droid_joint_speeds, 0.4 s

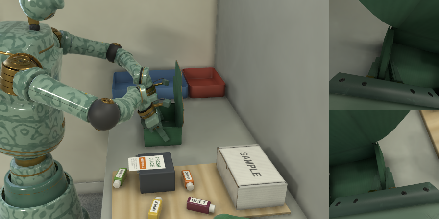R joints 86 34 -96 107 69 -88 109, 563 -127 39, 50 0 -87, -2 -100 -1, 9. L joints 82 26 -88 97 78 -92 101, 564 86 27, 37 -3 -93, -2 -100 2, 25. Torso joints 248. Base. Camera 437 -1324 714, 9 90 -42, 99 -11 -1

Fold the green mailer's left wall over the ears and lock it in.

[0.00, 0.00, 0.00, 0.00, 0.00, 0.00, 0.00, 1.00, 0.00, 0.01, 0.00, 0.01, 0.01, -0.01, 0.02, 1.00, 0.000, 0.000, 0.000, 0.000]
